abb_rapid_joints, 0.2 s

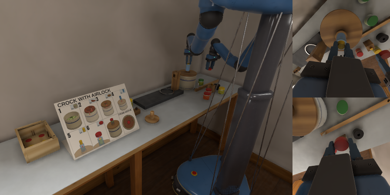R joints -6 19 97 0 -110 -4, 554 -164 987, 10 1 -99, 17 -99 0, 43. L joints -21 46 56 0 -102 0, 647 -2 1018, 0 0 -100, -37 -93 0, 22. Torso joints 770. Base. Camera -832 822 1487, 86 -25 -45, -27 -96 1
T_ROB_R: MoveAbsJ [-6.1,18.9,97.3,0.1,-110.3,-3.7], vmax, fine, tool0;
T_ROB_R: g_MoveTo 42.7;
T_ROB_L: MoveAbsJ [-21.0,46.5,55.7,0.1,-102.0,-0.5], vmax, fine, tool0;
T_ROB_L: g_MoveTo 22.1;
Set_torso [769.6];
Set_base [0.0,0.0,0.0];

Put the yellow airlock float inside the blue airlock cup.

T_ROB_R: g_MoveTo 29.8;
T_ROB_L: g_MoveTo 34.1;
Set_base [-0.2,0.1,0.0];
